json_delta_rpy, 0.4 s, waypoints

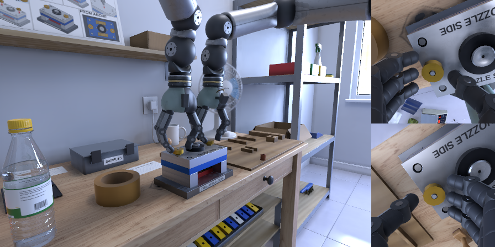R 510 -12 880, 2 6 -100, 44 89 6, 34, tips 0 -28 145, 23 26 147, 0 25 146, -23 26 147. L 512 119 880, 3 3 -100, -44 -89 -4, 36, tips 0 28 145, 23 -26 147, 0 -26 146, -23 -26 146. Base. Camera 116 492 1017, 69 -70 -15, -71 -70 -2

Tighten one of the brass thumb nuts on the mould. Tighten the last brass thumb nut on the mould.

{"right": {"position": {"x": 1.6, "y": 1.1, "z": 0.6}, "rotation": {"roll": -0.4, "pitch": -0.2, "yaw": 53.5}, "thumb": {"thumb_x": 0.0, "thumb_y": 1.7, "thumb_z": 0.0}, "index": {"index_x": 0.0, "index_y": -1.4, "index_z": 0.0}, "middle": {"middle_x": 0.0, "middle_y": 0.1, "middle_z": 0.6}, "ring": {"ring_x": 0.0, "ring_y": -1.4, "ring_z": 0.0}}, "left": {"position": {"x": -0.2, "y": 0.1, "z": 0.6}, "rotation": {"roll": 0.9, "pitch": 0.6, "yaw": 53.5}, "thumb": {"thumb_x": 0.0, "thumb_y": -0.1, "thumb_z": 0.1}, "index": {"index_x": 0.0, "index_y": 0.3, "index_z": 0.1}, "middle": {"middle_x": 0.0, "middle_y": -0.2, "middle_z": 0.2}, "ring": {"ring_x": 0.0, "ring_y": 0.1, "ring_z": 0.0}}, "base": {"forward": -0.1, "left": -0.1, "turn_left": 0.0}}
